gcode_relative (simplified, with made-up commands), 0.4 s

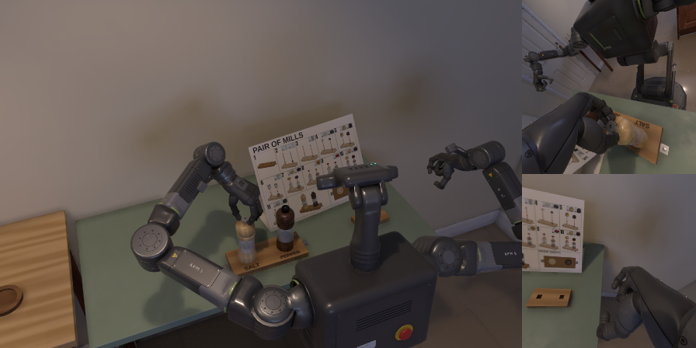R 371 -472 175, 12 38 -92, 95 -30 0, 29, tips 16 17 107, 16 77 107, 6 43 74, -10 40 66, -21 40 59. L 419 155 192, 0 0 -100, 66 75 0, 22, tips 15 -28 124, 24 -65 126, 5 -64 126, -10 -43 56, -22 -42 51. Base. Camera -531 452 1164, 73 -27 -63, -36 -93 -2

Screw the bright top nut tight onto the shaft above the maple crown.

T1 G91 G1 X-0.3 Y0.5 Z0.3
T2 G91 G1 X0.0 Y1.3 Z0.5 A0.5 B-0.3 C43.6 S29.6
T2 M100 (thumb) -0.1 2.6 0.0
T2 M100 (index) 0.0 -4.2 0.2
T2 M100 (middle) 1.0 -4.8 0.2
T2 M100 (ring) 0.5 1.7 8.3
T2 M100 (little) -0.7 1.7 5.1
